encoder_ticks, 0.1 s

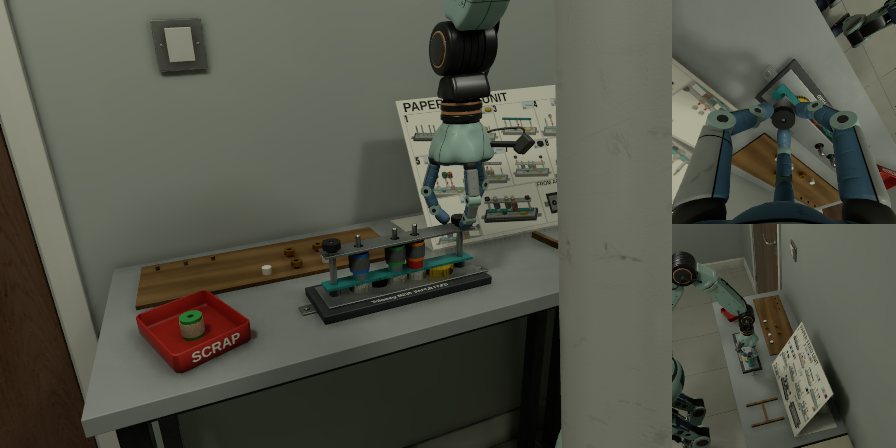R joints 7 20 119 1 33 -114, 399 -50 105, 0 -1 -100, -28 96 -1, 29, tips 0 -22 147, 20 11 147, -20 11 147. Torso joints 271. Base. Camera -199 371 357, 89 -31 -34, -36 -93 -7
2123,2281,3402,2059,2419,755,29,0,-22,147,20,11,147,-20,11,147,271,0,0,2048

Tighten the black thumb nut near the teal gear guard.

2123,2281,3402,2059,2419,756,10,0,-20,147,15,9,147,-14,8,147,271,0,0,2048
